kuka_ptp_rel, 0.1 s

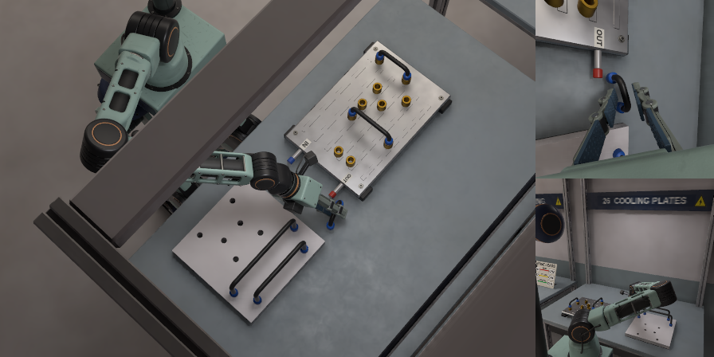R joints 68 67 75 115 94 -34 -58, 594 -29 33, 50 29 -82, 80 21 56, 30. Torso joints 355. Base. Camera 931 -532 1982, -25 23 -94, 78 62 -6

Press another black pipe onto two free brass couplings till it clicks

PTP_REL {A1 -0.02, A2 0.14, A3 -0.07, A4 0.00, A5 -0.20, A6 0.03, A7 0.09}
